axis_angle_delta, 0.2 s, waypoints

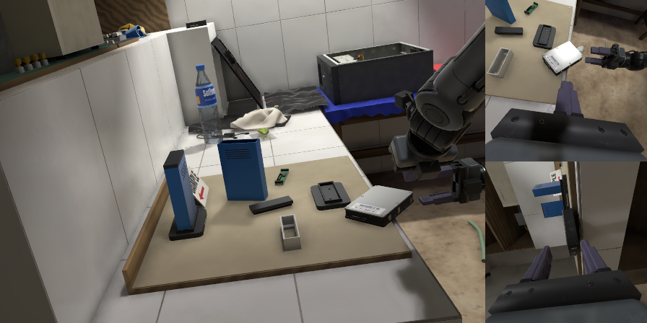R 214 -180 43, 100 3 -3, -3 -4 -100, 58. L 316 27 179, 0 -73 -69, -100 1 0, 0. Base. Camera 578 836 529, 5 -94 -33, -99 0 -16

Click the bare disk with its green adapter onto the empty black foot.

right position: -0.1 0.2 -1.3; rotation: 0.44 -0.34 -0.83 3.4
left position: 0.0 0.0 0.0; rotation: -1.00 -0.02 0.00 0.1; gripper: 0.0
base: 0.0 0.0 0.0
